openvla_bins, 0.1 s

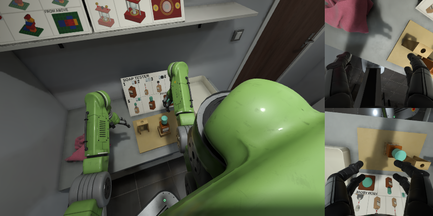R 70 -13 810, 0 62 78, -91 32 -26, 70, tips 18 -43 146, 18 43 146, -18 43 146, -18 -43 146. L -256 129 732, 0 62 78, 75 -52 41, 126, tips 18 74 147, 18 -74 147, -18 -74 147, -18 74 147. Base. Camera 1677, 0 -62 -79

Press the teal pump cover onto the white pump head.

139 124 131 128 128 128 142 128 128 128 128 128 128 128 128 128 128 128 128 128 128 128 128 128 128 255 128 128 128 128 128 128 128 128 128 128 128 128 128 128 128
